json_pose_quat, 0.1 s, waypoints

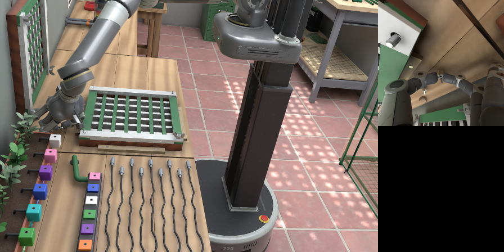R 701 290 798, 26 -32 -91, 83 56 3, 9, tips 0 -18 158, 30 116 165, 0 14 160, -30 117 163. Base. Camera 484 1468 1600, -16 -83 -54, -99 10 13
{"arm": {"position": [0.701, 0.290, 0.798], "rotation": [0.193, 0.463, 0.861, -0.084], "gripper": 0.009, "thumb": [0.000, -0.018, 0.158], "index": [0.030, 0.116, 0.165], "middle": [0.000, 0.014, 0.160], "ring": [-0.030, 0.117, 0.163]}, "base": [0.000, 0.000, 0.000]}

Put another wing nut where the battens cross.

{"arm": {"position": [0.701, 0.290, 0.799], "rotation": [0.192, 0.460, 0.863, -0.081], "gripper": 0.000, "thumb": [0.000, -0.015, 0.157], "index": [0.030, 0.117, 0.164], "middle": [0.000, 0.010, 0.159]}}
